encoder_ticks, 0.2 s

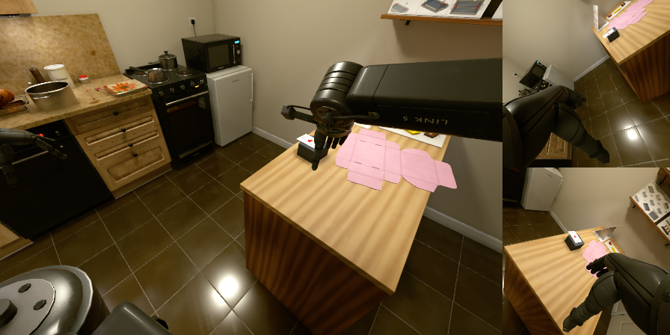R joints 123 4 -111 86 -93 68 -97, 545 75 1201, 0 0 -100, 100 0 0, 81, tips 13 -10 103, 18 89 104, 3 90 105, -11 90 102, -24 88 86. L joints 79 129 -72 92 119 -69 -38, 214 646 1186, 0 0 -100, -100 0 0, 81, tips 13 10 103, 18 -89 104, 3 -89 105, -11 -90 102, -24 -88 86. Torso joints 811. Base. Head 28 41. Camera 125 42 1490, 67 35 -65, 46 -89 0
3443,2095,784,3028,989,2827,949,81,13,-10,103,18,89,104,3,90,105,-11,90,102,-24,88,86,2949,3520,1231,3095,3405,1258,1617,81,13,10,103,18,-89,104,3,-89,105,-11,-90,102,-24,-88,86,811,0,0,2048,2361,2509

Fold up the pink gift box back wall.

3443,2095,784,3027,989,2826,948,81,13,-10,103,18,89,104,3,90,105,-11,90,102,-24,88,86,2948,3519,1231,3095,3405,1258,1617,81,13,10,103,18,-89,104,3,-89,105,-11,-90,102,-24,-88,86,811,2,-61,2093,2361,2509
